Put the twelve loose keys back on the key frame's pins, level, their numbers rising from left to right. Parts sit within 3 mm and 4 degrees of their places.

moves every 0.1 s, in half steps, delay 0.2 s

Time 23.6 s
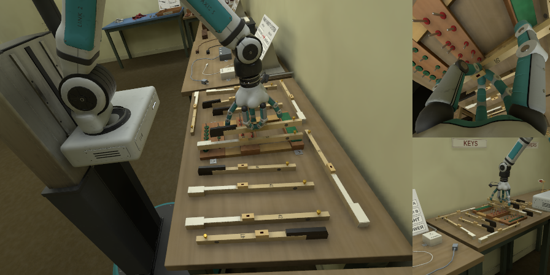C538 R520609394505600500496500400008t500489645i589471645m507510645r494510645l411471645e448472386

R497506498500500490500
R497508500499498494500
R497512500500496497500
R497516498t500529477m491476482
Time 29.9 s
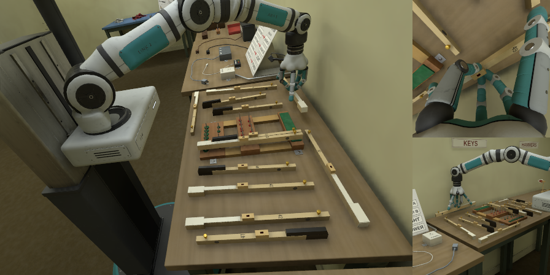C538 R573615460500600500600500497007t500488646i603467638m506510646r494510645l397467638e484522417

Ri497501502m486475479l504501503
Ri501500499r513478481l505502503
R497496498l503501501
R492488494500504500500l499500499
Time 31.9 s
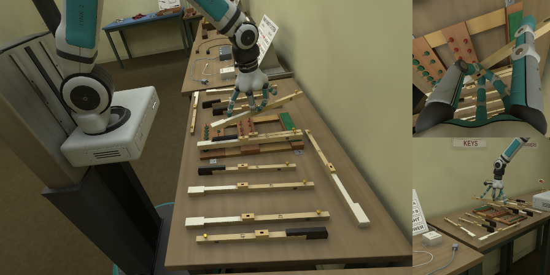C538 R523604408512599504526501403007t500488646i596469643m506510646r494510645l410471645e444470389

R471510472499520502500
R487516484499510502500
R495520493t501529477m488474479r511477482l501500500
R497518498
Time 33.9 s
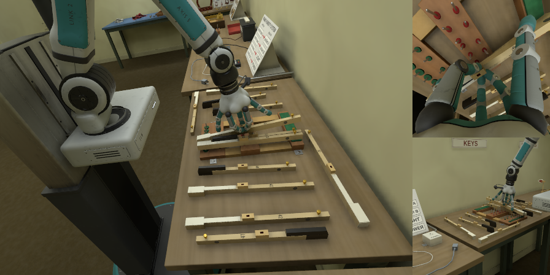C538 R511613396520598501497502400007t500488646i596469643m506510646r494510645l411471645e440468386

R498508499
hold
R497500498
hold
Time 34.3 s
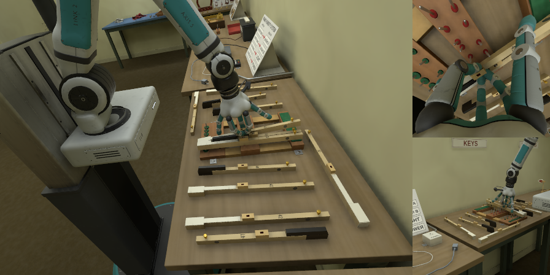C538 R511616396520598501497502400007t500488646i596469643m506509646r494510645l411471645e443470387

Rt501529477m489473479r509477483
hold
Rt501523484i503499498m491479485r509483488
Rt500508496i501500499m497492496r502493497
R498496499t500499500i501500500m500501500r499500500
hold
R498494499t500500499i502499499m500500499r500500499
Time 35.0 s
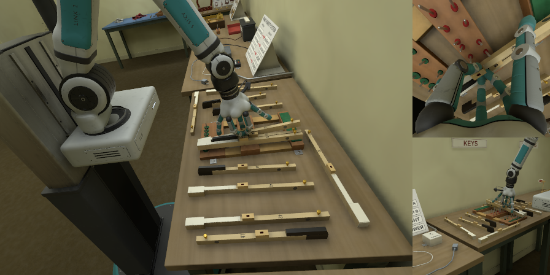C538 R511617396520598501497502400008t500487646i595470643m506510646r493510646l411471645e444470387

Rt500500499m501500499r500500499
R497492498t500498499i503499498m503503499r498502499l496499498
R497484498t500494500i507497495m505506500r495506500l489497494
R498474496t500493500i508497494m505506500l485495491
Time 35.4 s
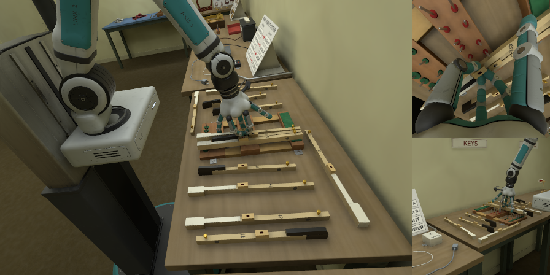C538 R511616396521598501497502400012t500485646i596469643m507512646r492512646l411471645e443470387

R497472485499500504500t500496500i512496491m503503501r497504501l485495490
R494474469499502507500t500499500i508498494l487496491
R493484441501504511500i506498495l491497493
R490494416500506516500i504499497
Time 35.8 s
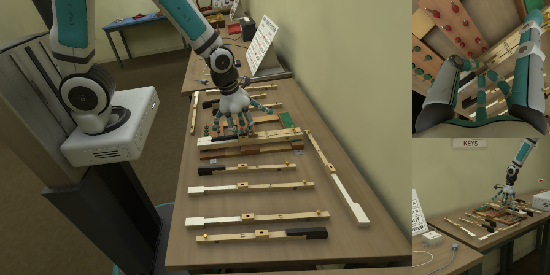C538 R511612395519598501497501400026t500479646i602467639m512517646r488517646l397467637e440468386

R488502402500506516500i504499497l498499498
R487506400499506514500
R489520414499504514500i504498496
R491532437499504512500l498499498
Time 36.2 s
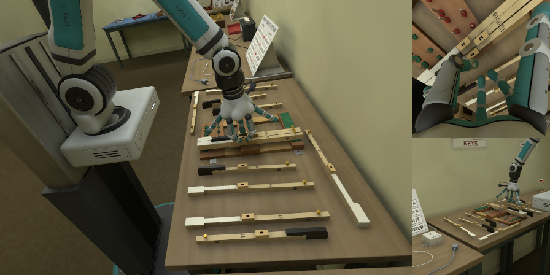C538 R509610379510600501494502400026t500479646i608465634m512517647r488517646l388464630e440468380

R494538462498502509500
R496534482i504499496
R496524492499500502500l499500499
R498510496
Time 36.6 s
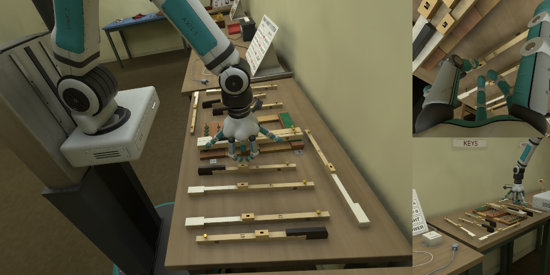C538 R507616365501600501491501400026t500479646i610464632m512517647r488517646l388463630e447471375

R498502499
hold
hold
hold
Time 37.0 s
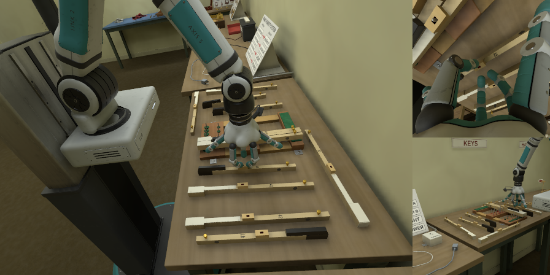C538 R507620365500600500491500400026t500479646i611464631m512517647r488517646l387463629e450473374

R498508499
R500518497i502499498m499499500
R500524497t500504500m497496500r502497500
R498526499r502497501
R496520499t500504501m497496500
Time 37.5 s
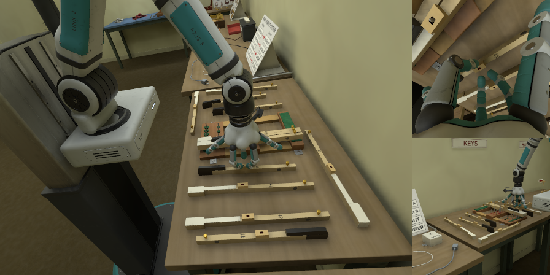C538 R507622365500600500491500400026t500479646i611464631m512517647r488517646l387463629e452474374

R498512499t500504500m497496500r503496500
R498506499t500505500m497496500r503495500
Rt500505500m497495500r503495500
Rt500499500m500499499r503495499
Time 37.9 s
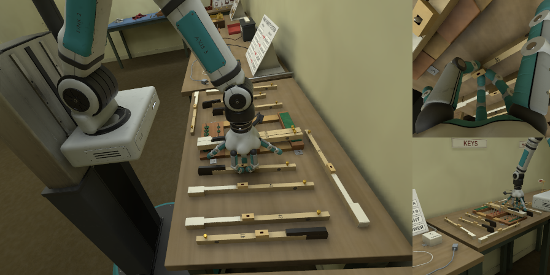C538 R507627364500600500491500400017t500484647i611464631m509513647r490514647l387463629e456476373

R497496500t500506496m496494496r504495496l501500501
R497488500t500519487i499500501m490485488r510486489l504501504
R498474499t500530478i496501503m485478482r514480482l506502505
R498454499t500531476i494502505m484477480r515478481l507502506
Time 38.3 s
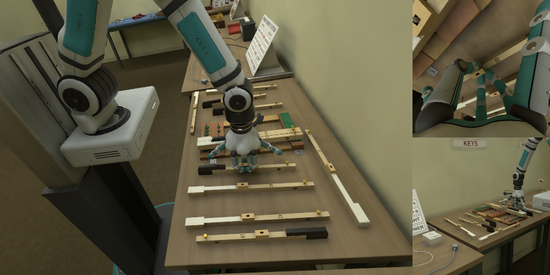C538 R507627364500600500491500400011t500485647i611464631m507510647r493510647l387463629e456476373

R498440499i494502505l506502505
R498442499i494502505r514478481l506502505
R498454499i494502505l506502505
R500474497m485476480l505502504
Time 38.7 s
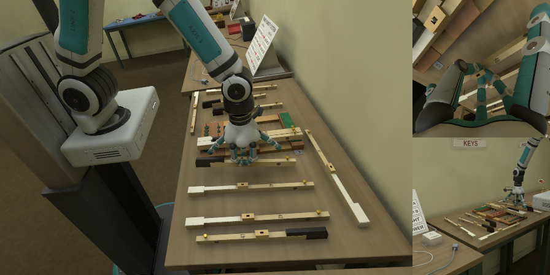C538 R507618365500600500491500400007t500488645i606465635m506510646r494510646l394465635e449472374

R498490499
hold
R498498499
R498496499
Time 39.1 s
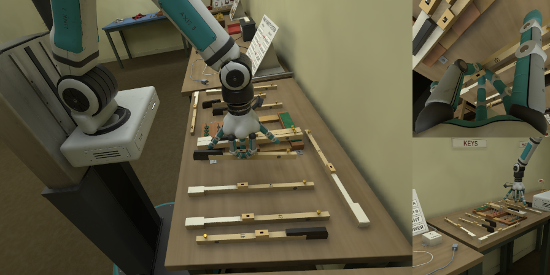C538 R507612364500600500491500400007t500488645i600467640m506510646r494510645l400468640e444470375

R501488506
R505480519
R517468549501498498500
R529464579500494497500m486476480r513477481
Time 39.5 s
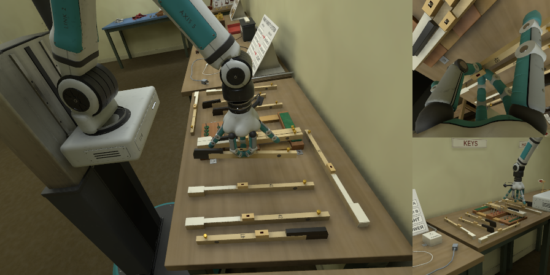C538 R507611365500600500491500400007t500488645i600467640m506510646r494510645l400468640e443470375

R537474601499494494500
R540488611501494493500
R536496600502494491500
R530500582500494490500
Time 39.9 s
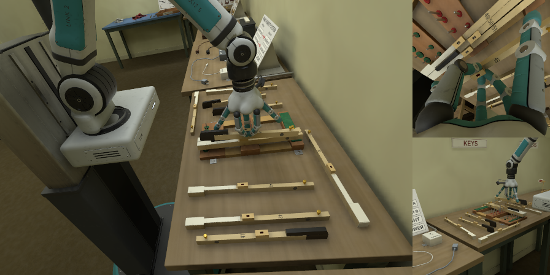C538 R514605383503600500494500400007t500488645i600467640m506510646r494509645l400468640e442469381

R518504552501496493500
R509508527502498494500m487475480
R503514510
R499518502
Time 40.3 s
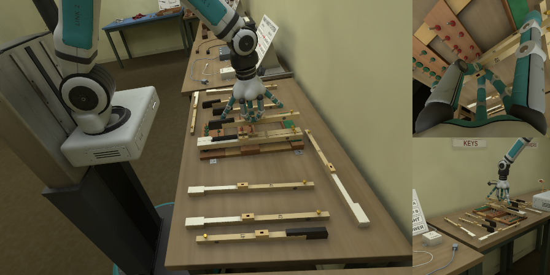C538 R520606399508600499498500400007t500488645i600467640m506509646r494509645l400468640e445470387

R498512499501500498500
R498504499
R497500498
hold
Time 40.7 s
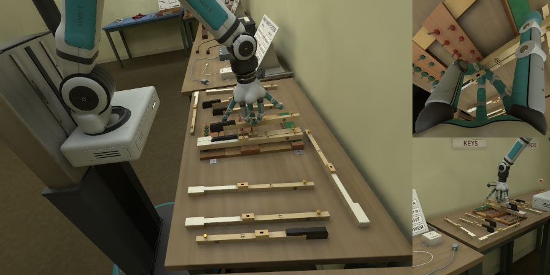C538 R521609400509600500498500400007t500488645i600467640m506509646r494509645l400468640e447471388

Rm488475480r512477481
hold
hold
R498500496499504492500
R498502493498506486500
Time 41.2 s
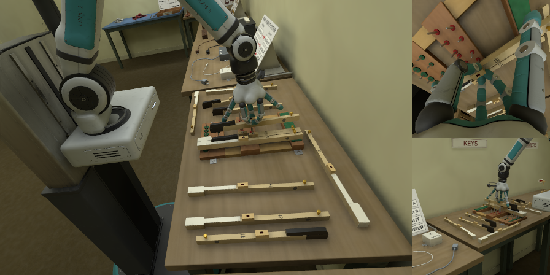C538 R520609400510600500498501400007t500488645i600467640m506509646r494509645l400468640e447471388

R494504495500504487500
R496506499500502490500
R496510499499498494500
R497512498500496497500
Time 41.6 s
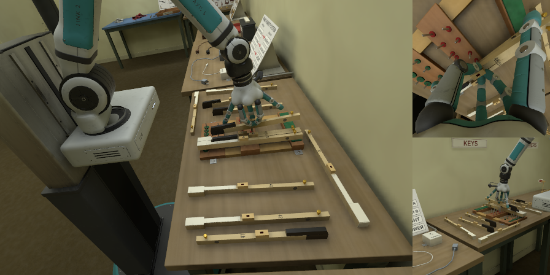C538 R520610399518598499495500400007t500488645i600467640m506509646r494509645l401468640e445470388

R497516498500496497500t500530476r511477482
R497518498
R497516498
R498512499
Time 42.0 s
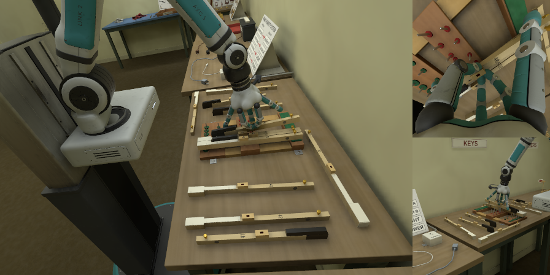C538 R520614399520598499497500400007t500488645i600467640m506509646r494509645l401468640e446471388

R498508499
hold
R497500498
hold
